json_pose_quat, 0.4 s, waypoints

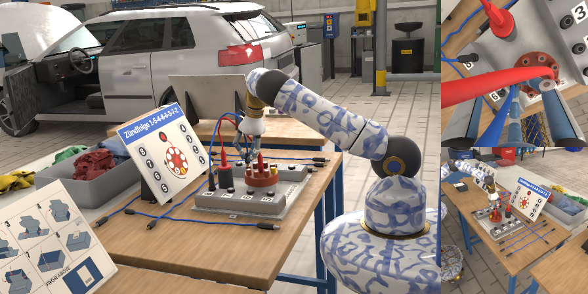R 561 -316 974, 22 -2 -97, -89 -42 -20, 10, tips 0 -15 145, 12 7 146, -9 5 146. Base. Camera -28 1111 1496, 42 -86 -30, -91 -41 -9
{"arm": {"position": [0.561, -0.316, 0.974], "rotation": [0.053, -0.837, 0.535, -0.101], "gripper": 0.010, "thumb": [0.000, -0.015, 0.145], "index": [0.012, 0.007, 0.146], "middle": [-0.009, 0.005, 0.146]}, "base": [0.000, 0.000, 0.000]}

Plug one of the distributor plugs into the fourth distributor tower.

{"arm": {"position": [0.562, -0.316, 0.971], "rotation": [0.060, -0.793, 0.599, -0.088], "gripper": 0.019, "thumb": [0.000, 0.008, 0.131], "index": [-0.020, -0.011, 0.121], "middle": [0.020, -0.011, 0.121]}}
